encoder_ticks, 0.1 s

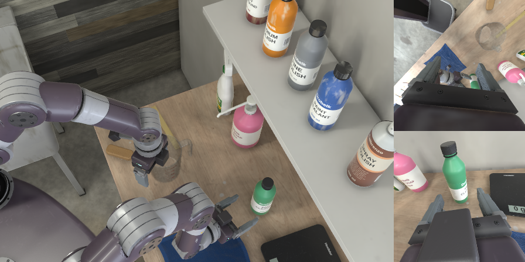R joints 15 56 58 76 1 -81 -1, 505 -311 121, 91 -25 -34, -26 -96 1, 82. L joints -41 35 -6 105 0 46 -39, 375 -84 344, -1 1 -100, 98 18 -1, 84. Torso joints 936. Camera 31 -496 1476, 39 30 -87, 62 -79 0
2218,2691,2709,2909,2055,1129,2039,82,1582,2444,1979,3247,2049,2576,1604,84,936

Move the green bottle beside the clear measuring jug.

2214,2773,2690,2826,2048,1107,2055,82,1579,2455,1980,3235,2042,2573,1566,84,936
